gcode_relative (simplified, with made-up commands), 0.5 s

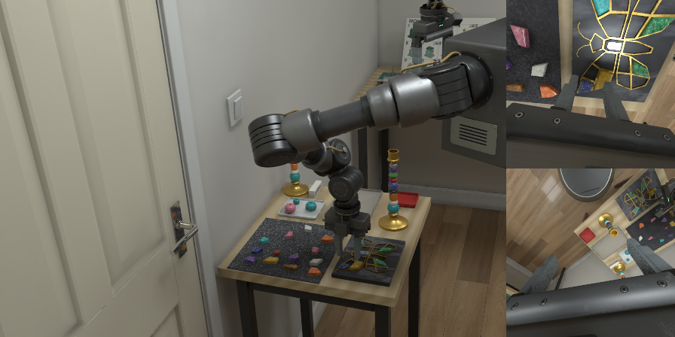R 315 -32 484, 0 0 -100, 0 100 0, 110. L 312 312 51, 0 0 -100, -93 -36 0, 39. Camera -698 1339 989, 73 -54 -42, -62 -78 -9

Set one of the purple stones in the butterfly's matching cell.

T2 G91 G1 X106.9 Y54.2 Z-0.7 A0.0 B0.2 C24.9 S39.3
